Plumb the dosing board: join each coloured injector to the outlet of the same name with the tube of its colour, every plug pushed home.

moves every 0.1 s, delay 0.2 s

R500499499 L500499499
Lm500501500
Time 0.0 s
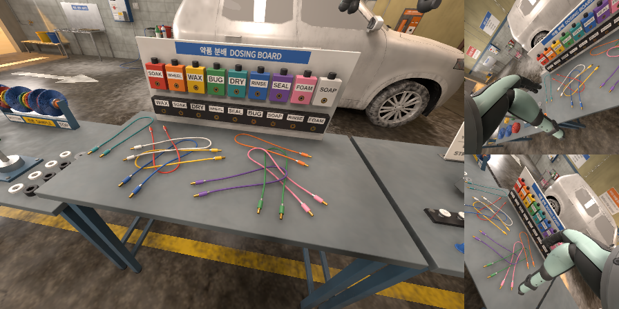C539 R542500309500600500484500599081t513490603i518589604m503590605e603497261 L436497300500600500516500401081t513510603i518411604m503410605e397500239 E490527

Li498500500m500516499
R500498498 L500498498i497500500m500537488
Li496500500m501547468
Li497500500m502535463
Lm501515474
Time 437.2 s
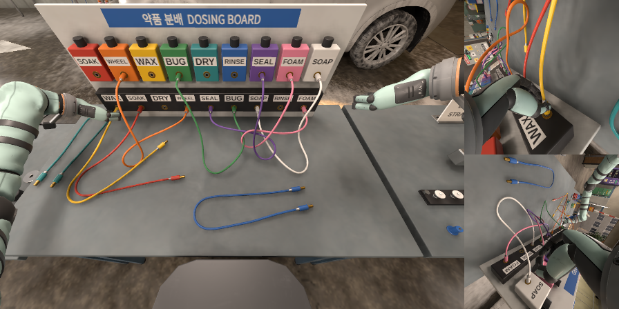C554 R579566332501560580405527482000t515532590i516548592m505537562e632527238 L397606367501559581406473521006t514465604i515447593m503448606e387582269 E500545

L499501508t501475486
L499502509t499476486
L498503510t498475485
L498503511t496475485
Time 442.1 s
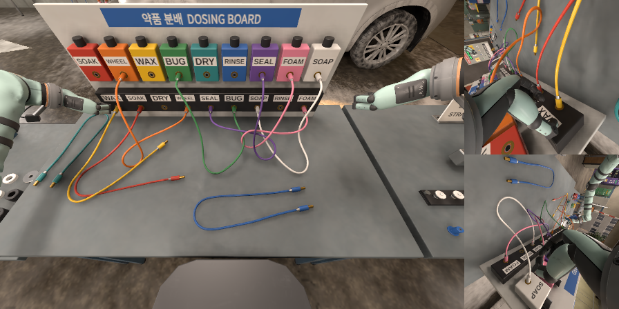C554 R579566332501560580405527482000t515532590i516548592m505537562e632527238 L396594363501559581406473521026t512496599i516452592m505464565e384579266 E500545

L508462465t500495495
L514466464t500496497
L521472463500500499500t501495499
L527477462t501495500
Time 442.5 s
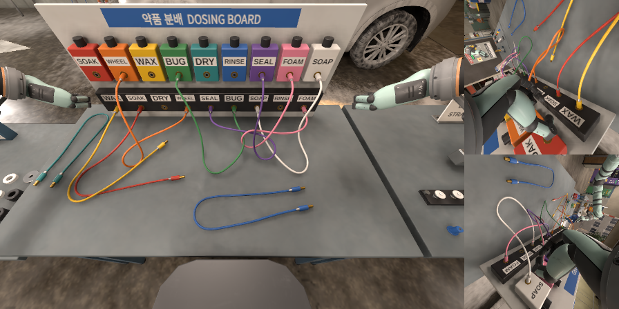C554 R579566332501560580405527482000t515532590i516548592m505537562e632527238 L399577349499559581406473520020t513490591i516452592m505463562e375571255 E500545

L529482465500500500500t501495500
L528486469t500496500
L523490475t500495500
L517493481t501495500
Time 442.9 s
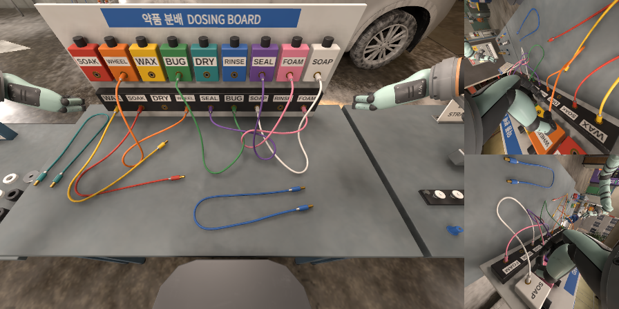C554 R579566332501560580405527482000t515532590i516548592m505537562e632527238 L409569335499559581406472519015t514485591i516452592m505463562e370565243 E500545

L509495490t501495500
Lt501495500
Lt500495500
Lt500495500
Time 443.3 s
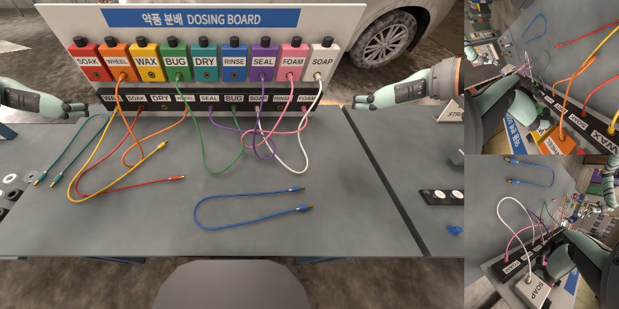C554 R579566332501560580405527482000t515532590i516548592m505537562e632527238 L416566327499559581406473519009t514479591i516452592m505463562e369563239 E500545

Lt500495500
Lt500495500 B500501500
Lt500495500 B500508500
Lt501496497i501505497m500500499 B500520500
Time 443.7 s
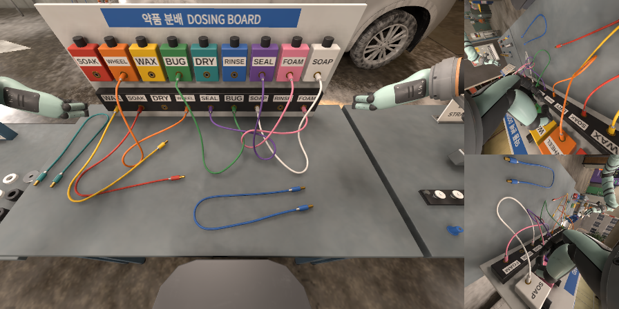C554 R579566332501560580405527482000t515532590i516548592m505537562e632527238 L416566327499559581406473519003t515473591i516452592m505463562e369563239 E500545

Lt500499499i499500500m499500500 B501534500
Li499499501m499500500 B501546500
Lm500500501 B501555500
Lt500500501 B501559500
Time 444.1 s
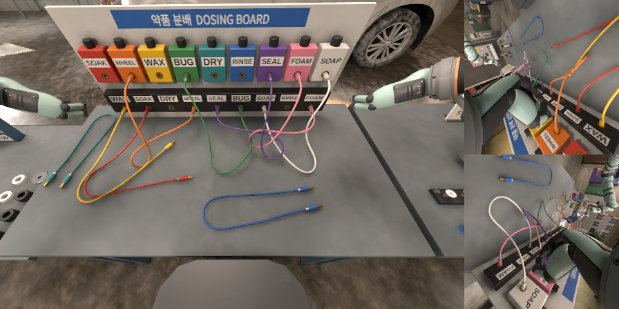C554 R578566332501560580405526482000t515532590i516548592m505537562e632527239 L415566327499559581406472519000t515469589i516454591m505463562e368563239 E500545

B501558500
B501554500
B501546500
B500536500
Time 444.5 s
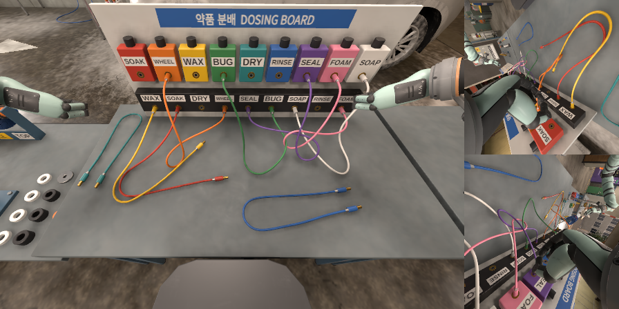C554 R579566332502560580405527482000t515532590i516548592m505537562e634527238 L416566327500559581406473519000t515469590i515453592m505463563e370563239 E500545

B500523500
hold
hold
hold
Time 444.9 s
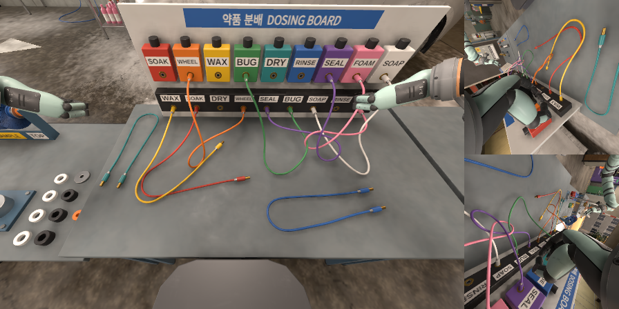C554 R580566332502560580405527482000t515532590i516548592m505537562e635527238 L417567327500559581406473519000t515469591i515453592m505463563e371563239 E500545

hold
hold
hold
hold
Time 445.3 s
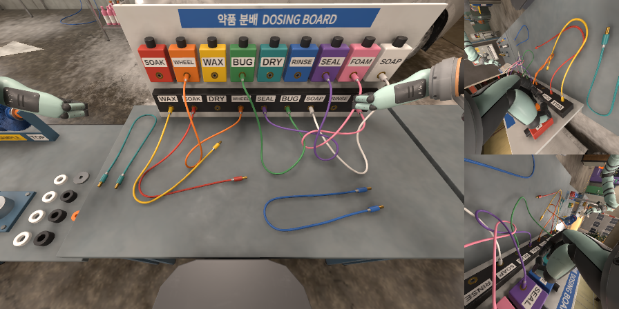C554 R579566332501560580405526482000t515532590i516548592m505537562e631527238 L416566327499559581406472519000t515469591i515453592m505463563e367563239 E500545

hold
hold
Rt499487510m499495504
Rt499485511m499499508
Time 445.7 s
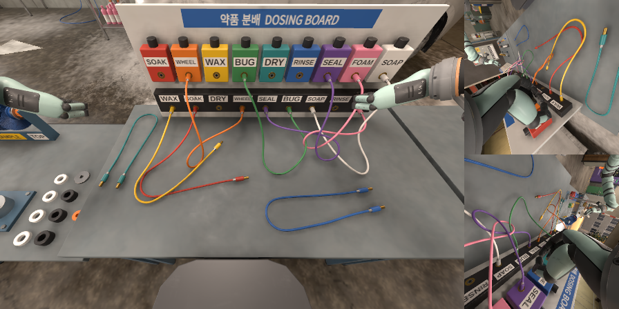C554 R579566332501560580405527482000t515532590i516548592m505537562e633527238 L416566327499559581406473519000t515469591i515453592m505463563e369563239 E500545

Rt499487509m499503511
Rt499492505m500505512
Rt499494503m500503510
Rt499495502m500501508
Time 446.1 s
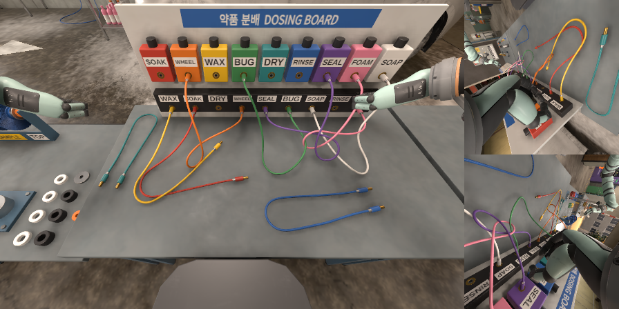C554 R579566332501560580405527482012t514517601i516548592m504536572e632527238 L416566327499559581406473519000t515469591i515453592m505463563e369563239 E500545

Rt500497502m500501507
Rt500498501m500501507
Rm500502507
Rm499502507
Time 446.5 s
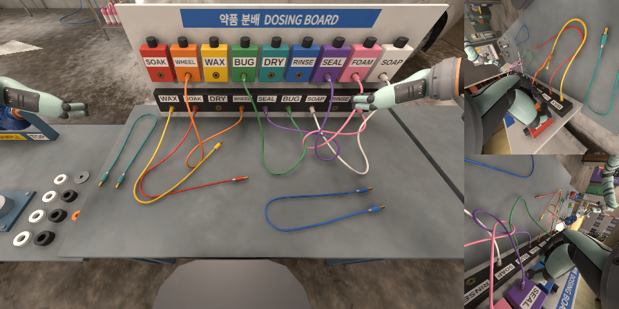C554 R579566332501560580405527482019t513512604i516548592m505538582e632527238 L416566327499559581406473519000t515469591i515453592m505463563e369563239 E500545

Rm500502507
Rm500502506
R498499499m500503506
R487501497500501500500m500504506
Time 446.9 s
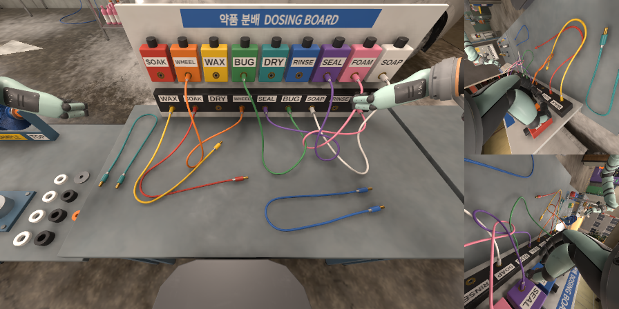C554 R579566332501560580405527482020t513511604i516548592m504540592e632527238 L416566327499559581406473519000t515469591i515453592m505463563e369563239 E500545

R474504495500503500500m500504506
R461507494500507500500m500504506
R450509493500510500500m499504505
R446508498500510500500m499503504
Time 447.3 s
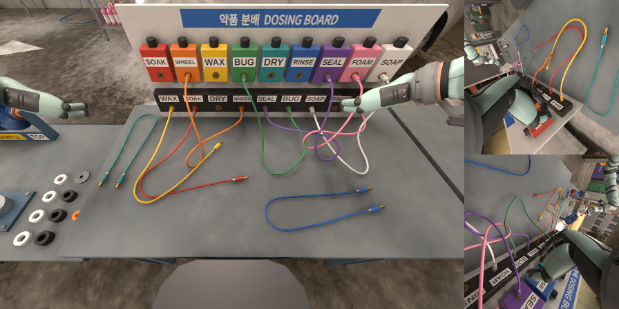C554 R571568331505560580405527485023t513511604i516548592m504545600e632527241 L416566327499559581406473519000t515469591i515453592m505463563e368563239 E500545

R446507505500511500500m500502502
R444508506500512501500
R443508503501512501500
R444509495501511500500e453503558
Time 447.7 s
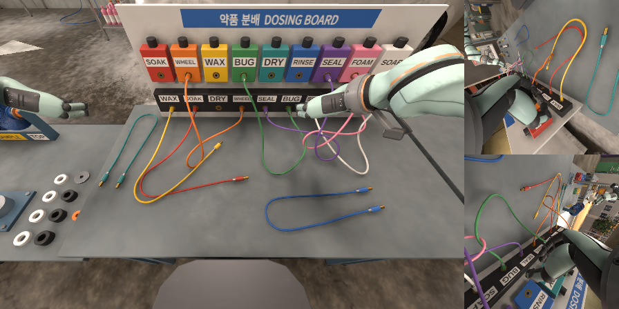C554 R548572332518560578404528501025t513511604i516548592m503549605e627529260 L416566327499559581406473519000t515469591i515453592m505463563e369563239 E500545

R445510487500511500500
R448510479500511501500
R450511475500511501500
R450512480500511500500
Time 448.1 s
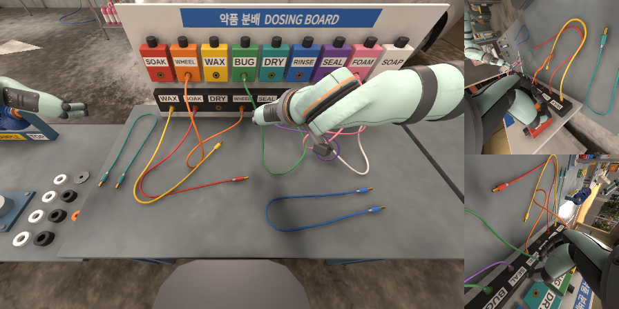C554 R524577329531560574405528517025t513511604i516548592m504549605e607530285 L416566327499559581406473519000t515469591i515453592m505463563e369563238 E500545

R451514488500511500500
R461525493500508501500
R474538495500504501500
R488547499
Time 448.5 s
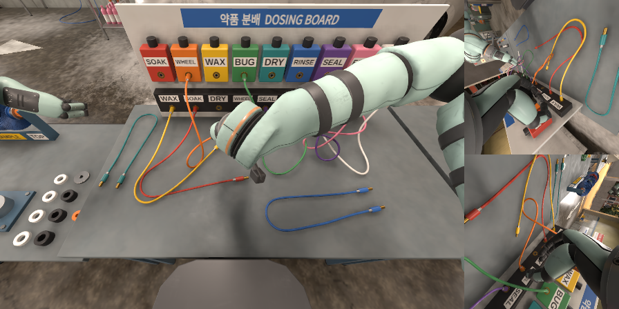C554 R503584322543559568410528533025t513511604i516548592m504549605e577530300 L416566327499559581406473519000t515469591i515453592m505463563e369563239 E500545

R495550503
R492546512500500501500
R484539521e483529501
R479524526
